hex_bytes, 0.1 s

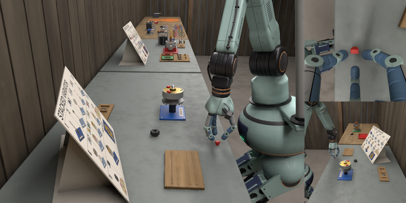R 226 476 884, 0 100 0, -91 0 42, 30, tips 0 -23 146, 20 11 146, -20 11 146. Base. Camera 512, 0 37 93, 100 0 0

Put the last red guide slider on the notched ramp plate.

80180083A800800800C96800800800800800800800800800800800800
